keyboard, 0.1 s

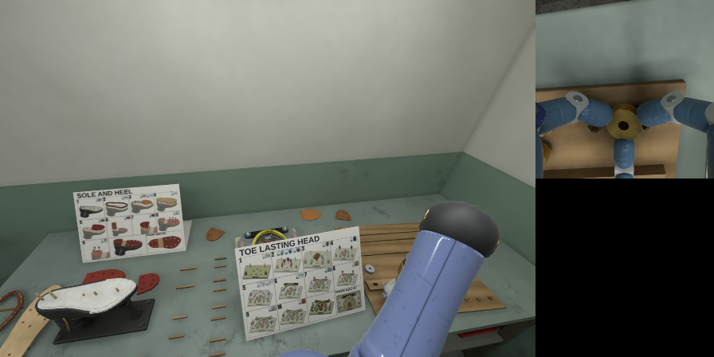R 423 791 366, 0 100 0, -88 0 48, 25, tips 0 -20 131, 18 10 130, -18 10 130. Base. Camera 807, 0 56 83, 100 0 0

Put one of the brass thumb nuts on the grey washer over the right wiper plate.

> x15
